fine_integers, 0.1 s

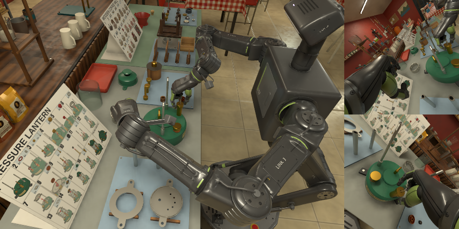R 409 -44 128, -1 0 -100, 99 17 -1, 17, tips 3 24 125, 27 68 125, 7 44 70, -10 42 62, -21 40 56. L 563 191 246, 14 -34 -93, -37 85 -37, 28, tips 16 -17 107, 16 -76 108, 6 -44 74, -10 -40 66, -21 -39 59. Base. Camera 408 705 808, 3 -71 -71, -99 -9 5
40906,-4425,12791,-20184,-24018,57,1744,336,2366,12462,2731,6803,12547,677,4417,6950,-1020,4152,6169,-2146,4023,5555,56287,19103,24559,-6043,29599,-5723,2779,1578,-1718,10677,1641,-7640,10820,644,-4355,7430,-987,-4038,6599,-2103,-3893,5945,0,0,0

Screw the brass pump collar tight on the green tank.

40897,-4393,12820,-20183,-24020,48,509,-102,3332,12463,3166,5946,12498,677,4423,7030,-1023,4149,6291,-2097,4033,5624,56285,19112,24556,-6045,29600,-5705,2787,1573,-1715,10675,1640,-7644,10816,646,-4368,7377,-990,-4041,6601,-2159,-3879,5950,1,-4,0
